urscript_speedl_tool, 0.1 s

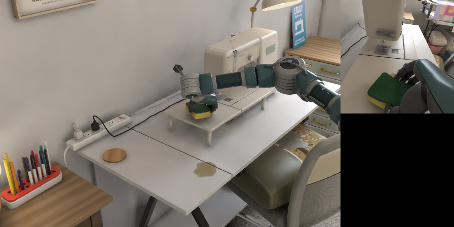R 96 697 1400, -21 87 45, 84 -7 54, 53, tips 16 12 124, 21 79 125, 4 79 125, -13 75 122, -28 75 109. Camera 833, -1 46 89, 100 2 0

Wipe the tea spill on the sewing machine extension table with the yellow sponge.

speedl(in_tool([0.015, 0.021, 0.021, 0.00, 0.01, 0.04]), a=5)
rq_move(156)
set_thumb([0.000, 0.000, 0.000])
set_index([0.000, 0.000, 0.000])
set_middle([0.000, 0.000, 0.000])
set_ring([0.000, 0.000, 0.000])
set_little([0.000, 0.000, 0.000])
